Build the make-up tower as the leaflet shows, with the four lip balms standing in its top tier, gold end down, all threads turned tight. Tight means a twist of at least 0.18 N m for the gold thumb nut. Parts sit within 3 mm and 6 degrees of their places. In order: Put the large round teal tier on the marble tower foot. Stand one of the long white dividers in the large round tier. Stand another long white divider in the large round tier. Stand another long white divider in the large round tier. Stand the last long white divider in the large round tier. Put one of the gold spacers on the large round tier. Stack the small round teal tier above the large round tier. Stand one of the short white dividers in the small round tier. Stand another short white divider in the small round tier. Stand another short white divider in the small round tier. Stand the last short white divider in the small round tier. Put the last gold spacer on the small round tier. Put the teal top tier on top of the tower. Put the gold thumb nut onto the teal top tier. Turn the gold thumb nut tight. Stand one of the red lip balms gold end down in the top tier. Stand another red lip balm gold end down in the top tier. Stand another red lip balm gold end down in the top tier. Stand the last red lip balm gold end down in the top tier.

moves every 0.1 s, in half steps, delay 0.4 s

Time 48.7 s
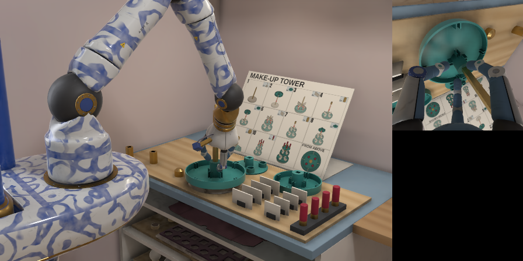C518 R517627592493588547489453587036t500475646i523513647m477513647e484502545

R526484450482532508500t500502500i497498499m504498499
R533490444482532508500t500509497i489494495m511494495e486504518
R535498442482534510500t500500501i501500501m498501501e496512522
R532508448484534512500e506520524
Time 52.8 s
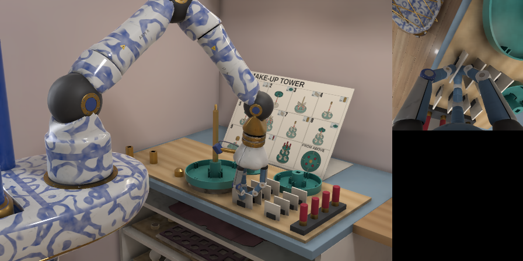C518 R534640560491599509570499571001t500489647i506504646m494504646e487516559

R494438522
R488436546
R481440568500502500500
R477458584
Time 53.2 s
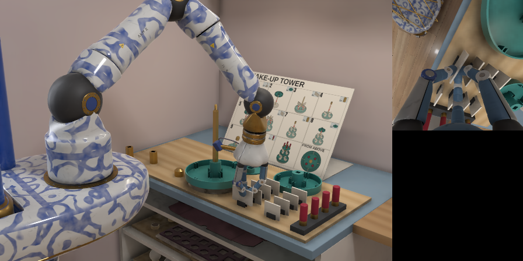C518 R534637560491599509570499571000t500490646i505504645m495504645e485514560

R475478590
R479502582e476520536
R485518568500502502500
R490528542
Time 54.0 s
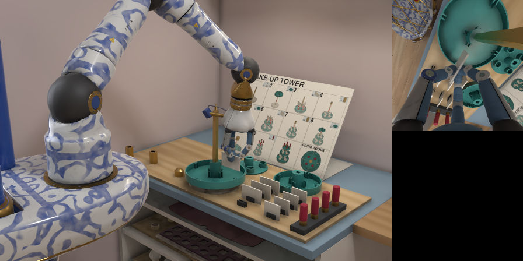C518 R527623586491599509572500570000t500490646i505504645m495504645e470510567

hold
hold
R496506502498502500500
R494512504496504502500
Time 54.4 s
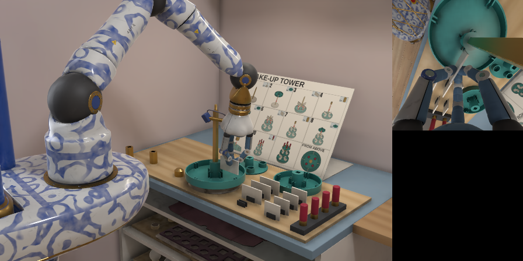C518 R527627589491599510572500570000t500490646i505504645m495504645e471513569

R496512504
R500508500
R500508500
R500510500
R500512500
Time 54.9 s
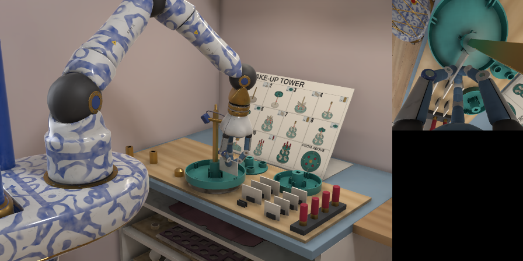C518 R526628589491599508573501569000t500490646i505504645m495504645e471514569

R500512500
hold
R500502500
hold
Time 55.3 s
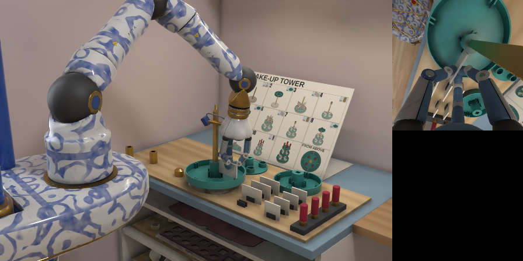C518 R526630589490599508573502568000t500490646i505504645m495504645e472515570

hold
R500504500
R500508500
R502512498
R502510498t500519489i478487482m523486482
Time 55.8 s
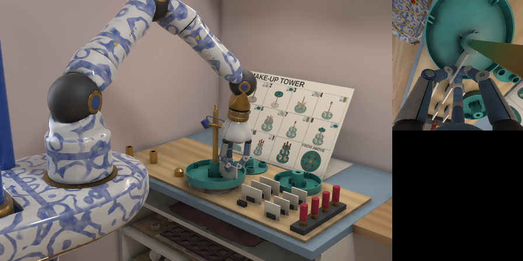C518 R526632589490599508573502568000t500490646i505504645m495504645e472516570

R500506498t500507497i492495495m508495495
Rt500499500i501500500m499500500
R500502500t500499500i501500500m499501500
Rt500498500i501501500m499501500
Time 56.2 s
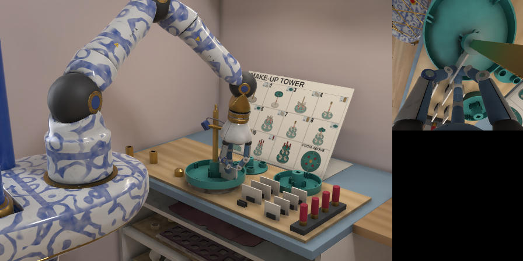C518 R526634589490599508573502568000t500490646i505504645m495504645e473517571

Rt500498499i501501499m498501499
Rt500496500i505502500m495502500
Rt500495499i505502500m494502500
Rt500497500i505502501m495502501
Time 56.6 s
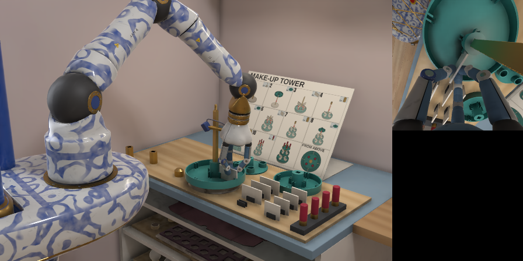C518 R526634589490599508573502568003t500488647i507505646m494505646e473517571

Rt500500501
R500496500t500501501m498501501
R500482498t500501500i501500500
R500466496t500498499i503502500m497501500
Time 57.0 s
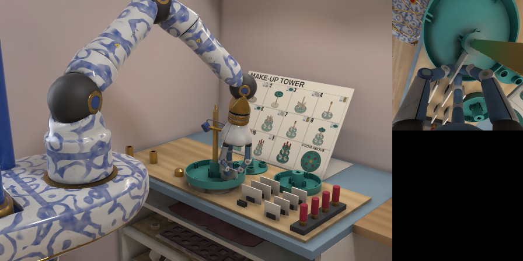C518 R526635589490599508573502568011t500484646i510507646m490507646e473517571

R500448486498500498500t500496500i505502500m496502500
R502438474494498494500i504502500e470462486
R508448454492498492500t500498500e470466488
R515468440490498488500
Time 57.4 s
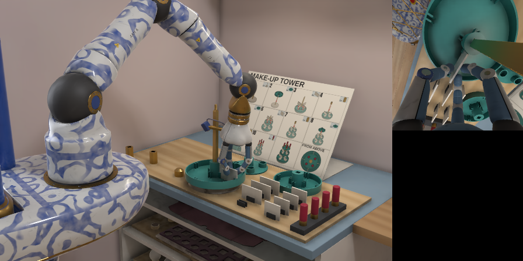C518 R526633589490599508573502568015t500484647i513508646m487508646e473516570

R527492440486498486500
R536512448484496484500
R540536462482496482500
R540550474484498482500
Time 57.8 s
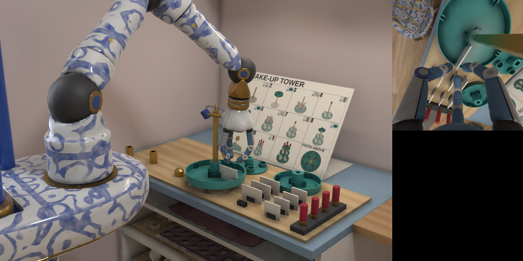C518 R527622583494600505572501569023t500480647i517510646m483510646e468509567

R526550488488498488500
R512540496
R504522500
R500506500500500498500
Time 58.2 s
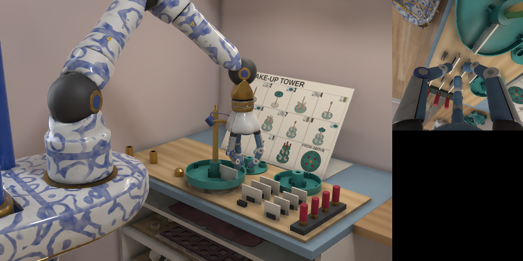C518 R534624572505600495571500570024t500480646i517510646m483510647e468510569

hold
hold
hold
R500516500
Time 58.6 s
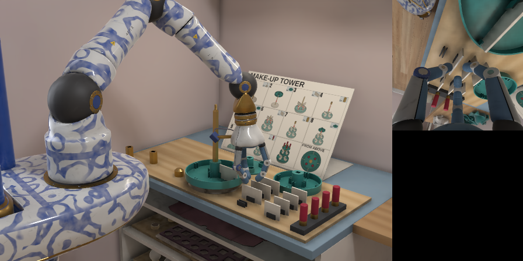C518 R538632571510599490570500571024t500480646i517510646m483510647e470517572

R500530500
R500536500
R500530500
R498520500
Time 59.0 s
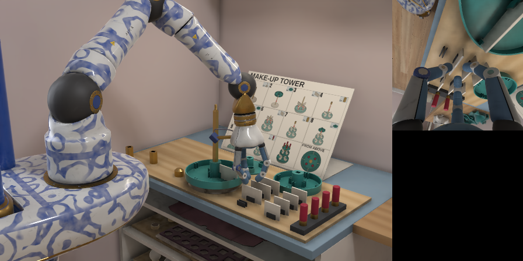C518 R538632570511599490570500571024t500480646i517510646m483510647e470517572

hold
hold
Rt500502500i498499500m502498500
Rt500505500i496498500m504497500
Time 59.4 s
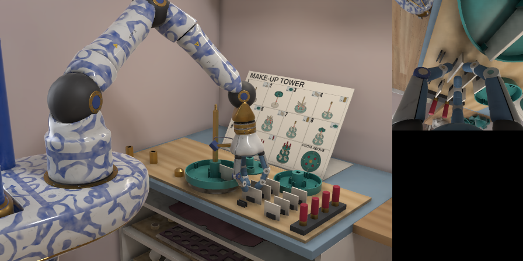C518 R538639571511599490570500571024t500480646i517510646m483510647e472520574

hold
Rt500505500i496498500m504498500
Rt500505500i496498500m505498500
Ri496498500m504498500
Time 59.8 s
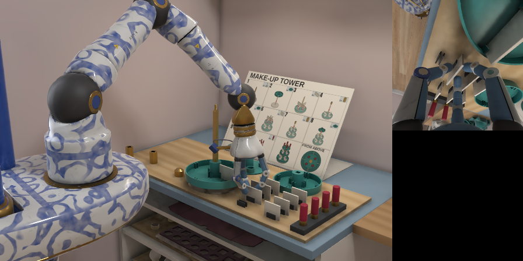C518 R538640571511599490570500571022t500481646i517510646m483510647e472521574

Rt500505500i496497500m505497500
Rt500503500i496497500m505497500
Rt500499500i495497500m501499500
Ri495497499
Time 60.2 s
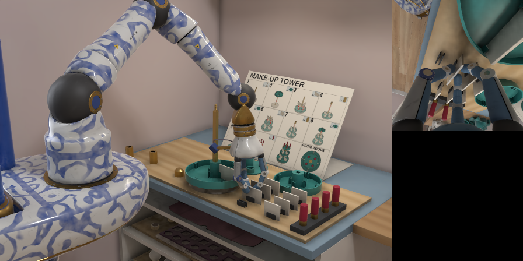C518 R538640571511599490570500571011t500487646i512507647m488507647e473521574

Ri494496499m499500499
Rt500512495i488493492m513492492
Rt500522488i478487482m525485482
Rt500528483i471482472m532481473
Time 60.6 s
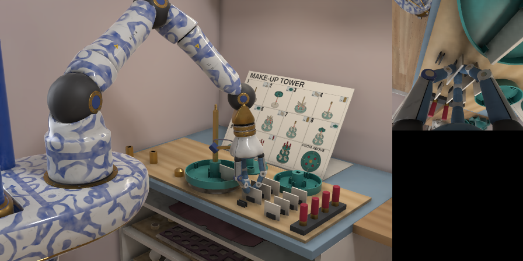C518 R538640571511599490570500571006t500488647i509506648m491506647e472521574

R500496498
R500482500i472483474e490494502
R502466502t500525483
R510448510
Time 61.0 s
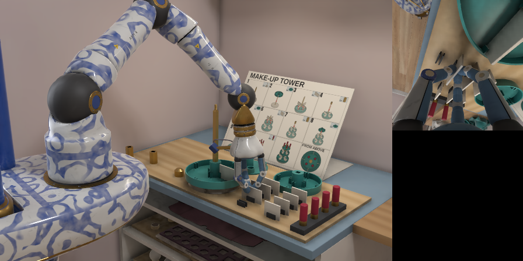C518 R538640571511599490570500571000t500490646i505504646m494504645e472521574

R524436522
R538434546
R545438570
R537450590
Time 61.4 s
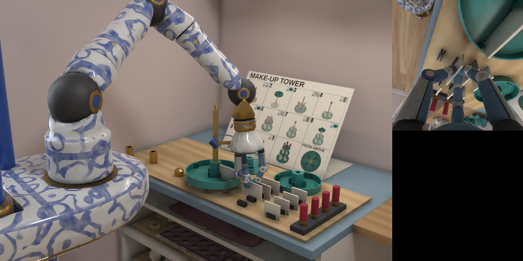C518 R538635571511599490570500571000t500490646i505504646m495504645e471519574

R523458600e498536522
R495470606e488534526
R473476606502502500500e480528526
R453482602
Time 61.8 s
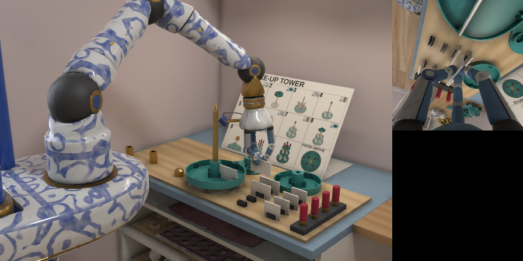C518 R546622582511599490570500571000t500490646i505504646m495504645e470518574

R439486595
R425492587
R417492579
R411494559
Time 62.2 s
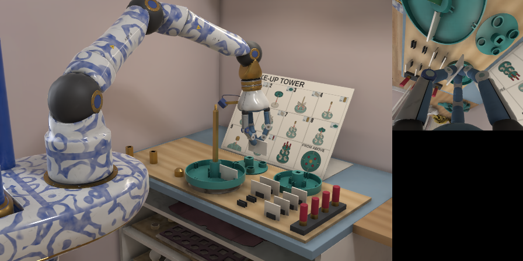C518 R544615604511599489571500570000t500490646i505504646m495504645e468525578

R410494539e434488509
R414498505500502500500
R424504477
R438516453
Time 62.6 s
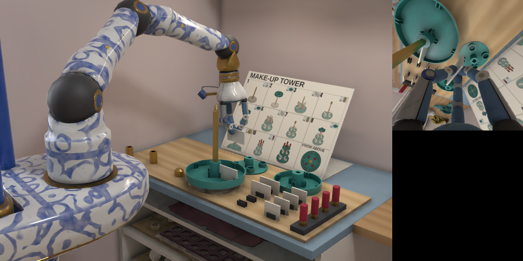C518 R528614621511599490571499570000t500490646i505504646m495504645e459527583

R451532444
R466546450
R482554464
R492548482
